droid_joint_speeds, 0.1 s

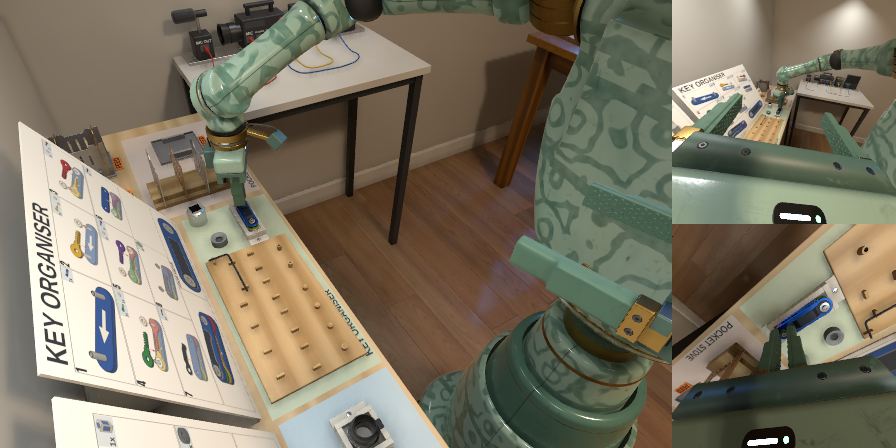R joints 69 68 -86 77 108 -80 56, 452 -505 45, 0 0 -100, 40 92 0, 10. L joints 22 28 -20 142 -120 65 -42, 341 17 354, 21 -97 -7, -97 -21 -12, 110. Torso joints 368. Base. Camera 613 134 577, -37 -63 -69, -87 50 1

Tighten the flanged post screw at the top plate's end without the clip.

[-0.15, 0.00, 0.22, -0.01, -0.03, -0.06, -2.12, 0.91, 0.00, 0.00, -0.01, 0.00, -0.01, 0.00, 0.00, 0.00, 0.001, 0.000, 0.000, 0.00]
